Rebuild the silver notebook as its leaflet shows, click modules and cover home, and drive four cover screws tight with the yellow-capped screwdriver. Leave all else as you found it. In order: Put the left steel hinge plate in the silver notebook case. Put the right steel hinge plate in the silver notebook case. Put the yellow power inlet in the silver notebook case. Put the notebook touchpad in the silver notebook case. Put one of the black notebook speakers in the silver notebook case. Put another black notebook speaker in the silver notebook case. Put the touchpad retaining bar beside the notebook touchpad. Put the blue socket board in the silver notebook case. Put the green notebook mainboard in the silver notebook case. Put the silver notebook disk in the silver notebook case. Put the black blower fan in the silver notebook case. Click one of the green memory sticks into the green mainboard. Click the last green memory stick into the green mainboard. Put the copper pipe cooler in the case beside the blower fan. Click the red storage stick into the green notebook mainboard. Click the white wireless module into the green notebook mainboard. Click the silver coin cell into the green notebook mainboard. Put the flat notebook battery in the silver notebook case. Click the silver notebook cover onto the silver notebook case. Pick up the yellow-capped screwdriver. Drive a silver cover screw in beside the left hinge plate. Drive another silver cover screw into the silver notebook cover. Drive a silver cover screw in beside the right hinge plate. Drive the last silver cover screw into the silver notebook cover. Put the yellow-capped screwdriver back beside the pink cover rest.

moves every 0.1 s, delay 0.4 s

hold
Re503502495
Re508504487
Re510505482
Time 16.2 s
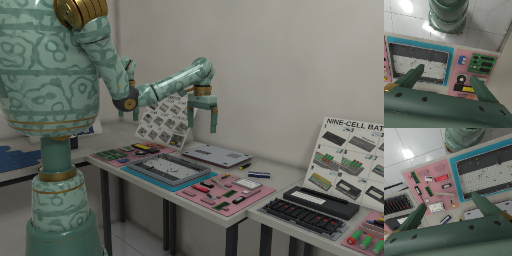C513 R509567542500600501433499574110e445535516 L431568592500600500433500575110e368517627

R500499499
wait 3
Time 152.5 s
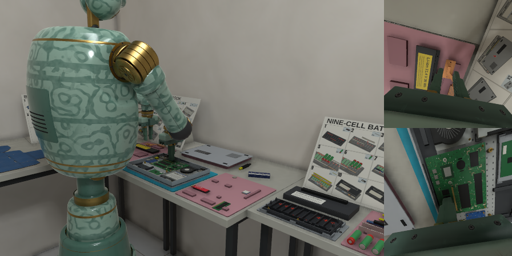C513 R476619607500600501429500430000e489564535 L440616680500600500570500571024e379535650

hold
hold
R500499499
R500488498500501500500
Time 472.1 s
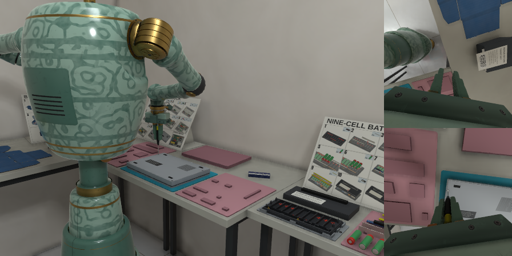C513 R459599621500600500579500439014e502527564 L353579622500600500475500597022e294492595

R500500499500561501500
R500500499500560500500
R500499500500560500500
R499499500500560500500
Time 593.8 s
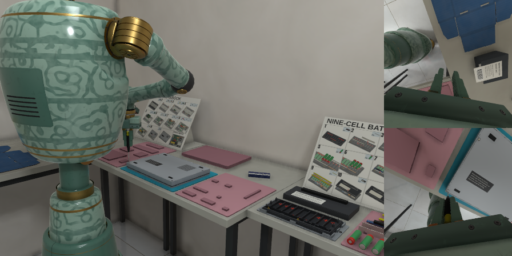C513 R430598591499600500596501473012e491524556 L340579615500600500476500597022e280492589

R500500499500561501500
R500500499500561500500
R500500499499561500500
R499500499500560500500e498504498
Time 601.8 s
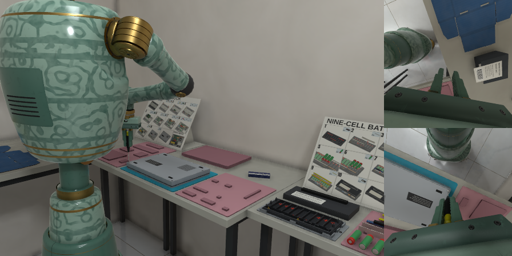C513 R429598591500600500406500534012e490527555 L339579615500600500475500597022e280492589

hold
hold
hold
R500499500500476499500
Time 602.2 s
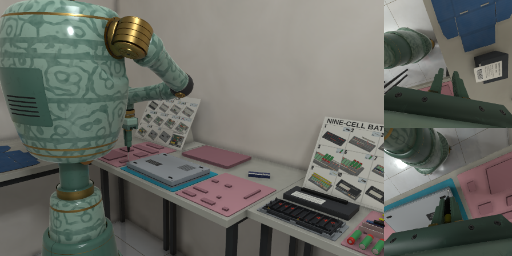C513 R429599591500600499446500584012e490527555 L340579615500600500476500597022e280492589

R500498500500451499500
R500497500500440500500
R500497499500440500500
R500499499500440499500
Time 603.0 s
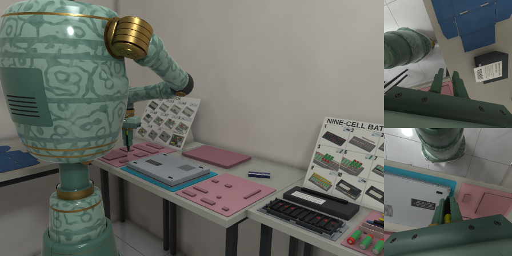C513 R429598591500600500401500511012e490526555 L339579615500600500476500597022e280492589

R500499500500486500500
hold
hold
hold
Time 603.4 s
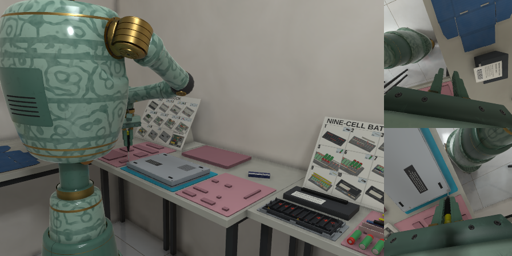C513 R429598591500600501424500435012e491525555 L339579615500600500475500597022e280492589

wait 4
R501500500500475500500
R501500500500450500500
R501500500500440499500e500502499
R500500500500439499500
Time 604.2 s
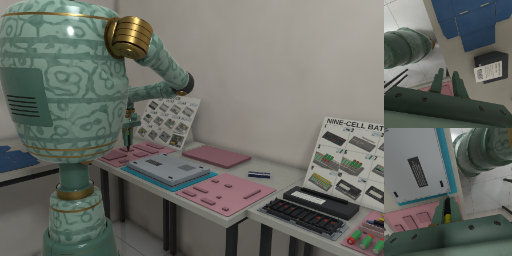C513 R429598591500600501428500431012e491525555 L339579615500600500475500597022e280492589

R500500500499439499500
R500500501499440499500
R500500501500440500500
R500500500500439500500
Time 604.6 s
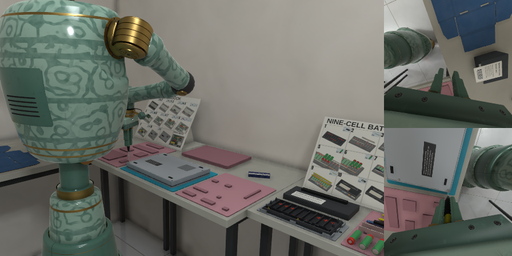C513 R430598591500600501499501400012e491526555 L339579615500600500476500597022e280492589

R500500500500439500500
R499500500500439500500
R499500500500439500500
R499500500500439499500
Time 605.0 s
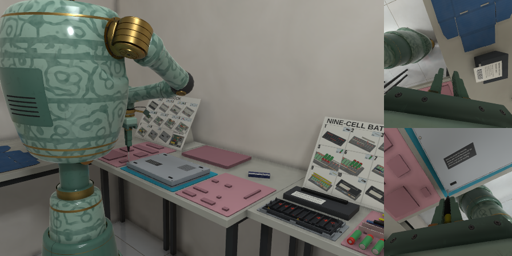C513 R430598591500600500576500436012e490525556 L339579615500600500476500597022e280492589

R499500499500440499500
R499500499500439500500
R500501499500439500500
R501501499500447500500
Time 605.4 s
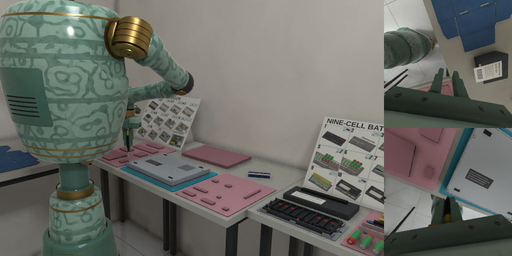C513 R429598592500600500600500508012e490525556 L339579615500600500475500597022e280492589

R501500499500488500500
R501500500500533501500
R500500500500556501500e500504497
R500500500499560501500
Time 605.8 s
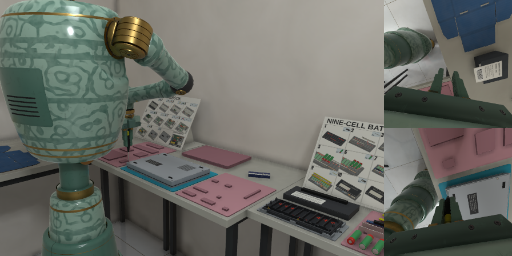C513 R429598591500600500551500586012e490525556 L339579615500600500475500597022e280492589

R500500500499560500500
R500500500500560500500
R500500500500561500500
R501500500500561500500
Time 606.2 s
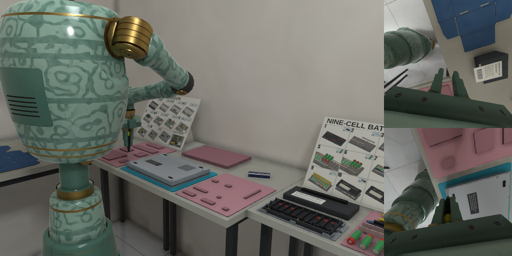C513 R429598591499600500592501538012e490526555 L340579615500600500475500597022e280492589

R501500499500561500500
R500500499501561499500
R500500499501561500500
R500500499501561500500
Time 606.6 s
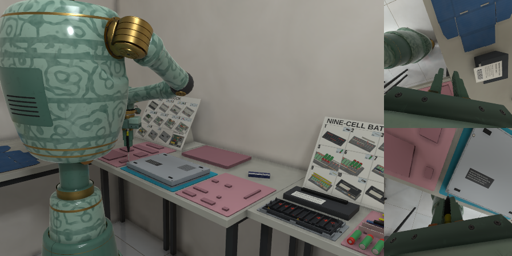C513 R430599592499600499588500452012e490526555 L339579615500600500475500597022e280492589

R500500499500561501500
R500500499500560501500
R500500499500561501500
R500500499500561501500
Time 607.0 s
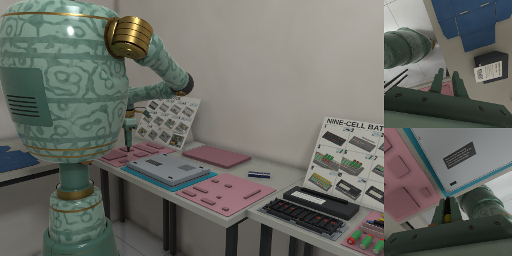C513 R430599591500600501529501404012e490526555 L339579615500600500476500597022e280492589

R500500499500561501500
R499500499500561501500
R499500499500561500500
R499500500500561500500
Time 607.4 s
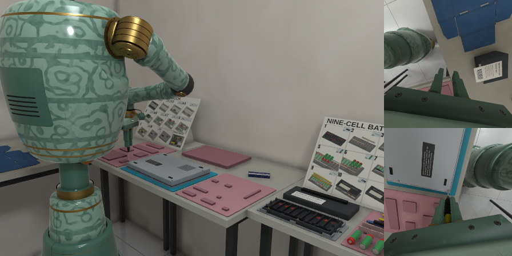C513 R430599591500600500435500424012e490527554 L339579615500600500475500597022e280492589

R500500500500561500500
R500500500500561501500
R500500500500561501500
R499500501500557500500
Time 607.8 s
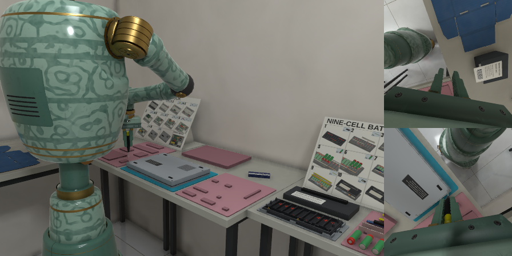C513 R429599591500600500400500502012e490527554 L339579615500600500475500597022e280492589

R499500500500536500500
R500500500501514500500
hold
hold
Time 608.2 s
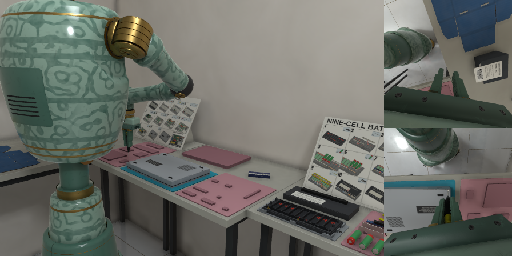C513 R429599591500600499430500571012e489528554 L340579615500600500475500597022e280492589

hold
hold
R500500500500496499500
R500499500500475499500
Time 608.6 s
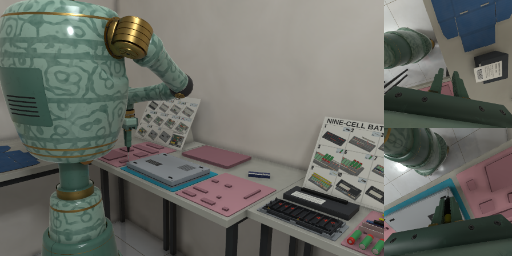C513 R429599591500600500447500585012e490528554 L339579615500600500475500597022e280492589

R500498500500453500500
R500497499500442500500
R501498499500440499500
R501499499500439499500
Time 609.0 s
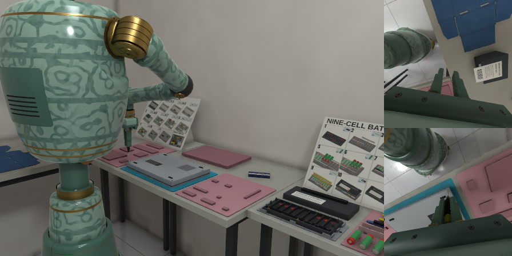C513 R429599591501600500436501577012e489527555 L339579615500600500475500597022e280492589

R500499499499439500500
R500499500499440500500
R501500500500440500500e501502499
R501500500500439500500
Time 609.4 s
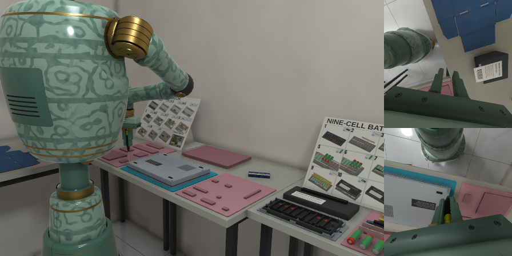C513 R429598591501600501400501500012e490526555 L339579615500600500476500597022e280492589

R501500500500439499500
R501499501500439499500
R500500500500440499500
R500500500499440499500
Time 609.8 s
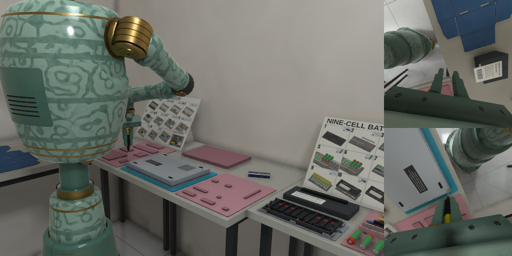C513 R430598591499600500436500423012e491527554 L339579615500600500476500597022e280492589

R500499500499439499500
R500499501500439500500
R499499501500439500500
R499500500500439500500
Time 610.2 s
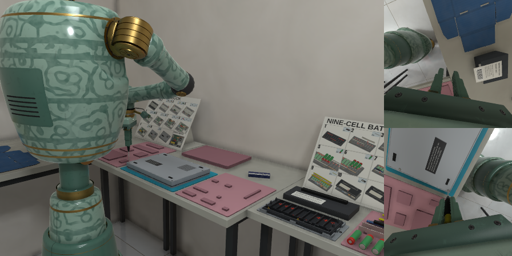C513 R430598591500600500520500402012e490526555 L339579615500600500475500597022e280492589

R499500500500440500500
R500500499500440500500e500503498
R500499499500439500500
R500499499500439500500
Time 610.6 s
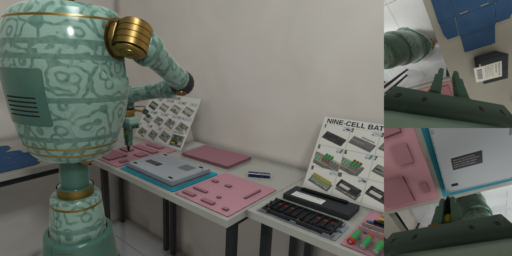C513 R430598592500600500583500444012e490525556 L340579615500600500475500597022e280492589

R500499500500444500500
R500500500500465500500
R500500500500486500500
hold
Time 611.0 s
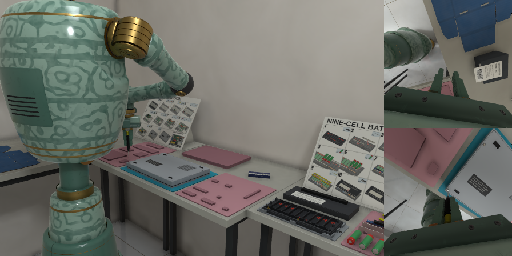C513 R429598591500600500596500530012e490526555 L339579615500600500475500597022e280492589

hold
hold
hold
hold
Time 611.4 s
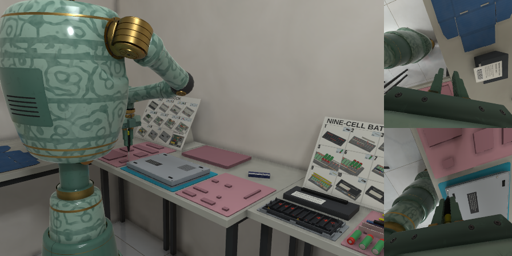C513 R429598591500600500575500567012e490525555 L339579615500600500475500597022e280492589

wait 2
R500501499500487500500
R500502499500474500500
R500502500500469500500
R500501500500476500500
R500500500500507500500
R500500500500540500500
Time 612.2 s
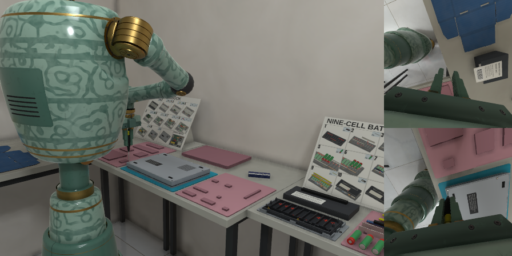C513 R429598591500600500561500579012e490526555 L339579615500600500475500597022e280492589

R500500500500558500500
R500500500500560500500
R500500500500560500500
R500500500501561500500
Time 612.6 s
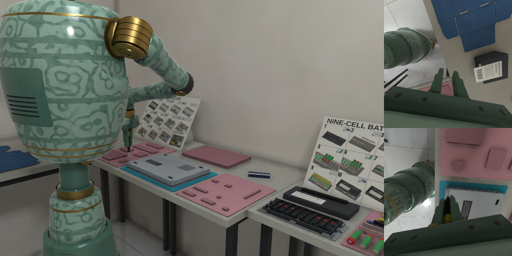C513 R429599591500600500559500581012e490526555 L339579615500600500475500597022e280492589

R500500499501561500500
R501500499501561501500
R501500499501560501500
R500500499500561501500
